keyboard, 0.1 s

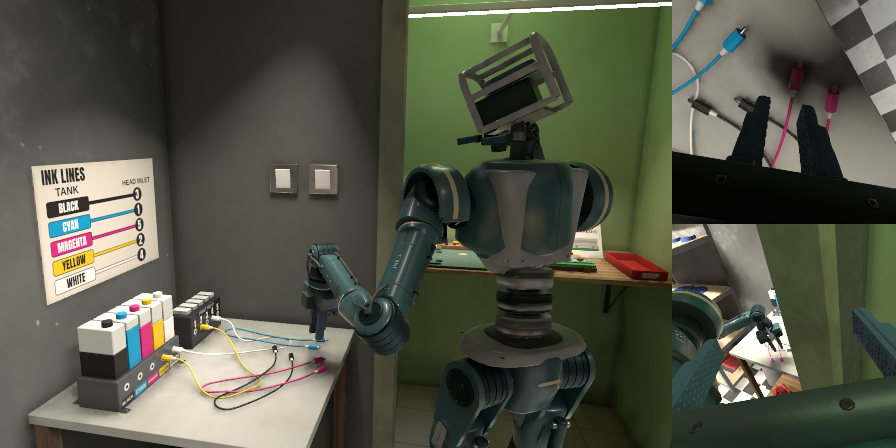R 420 7 1428, -91 14 -38, -38 0 92, 110. L -47 483 1102, -10 99 13, 48 16 -86, 24. Base. Camera 570, 0 18 98, 100 -1 0

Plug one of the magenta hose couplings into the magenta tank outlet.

B 6 -3 1.4
